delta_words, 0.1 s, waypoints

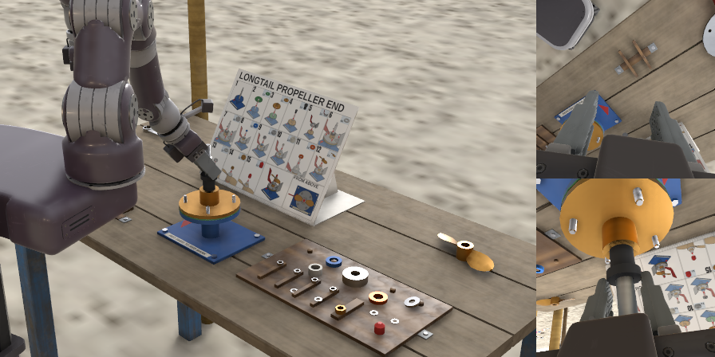R -132 779 1735, 51 81 29, -50 0 86, 34. L -408 639 1830, 0 100 0, 0 0 100, 60. Base. Camera 945, 0 42 91, 100 0 0

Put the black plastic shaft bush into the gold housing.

R down 1 away 1 tipaway 0 close 10 L away 1 tipnear 1 B500499500
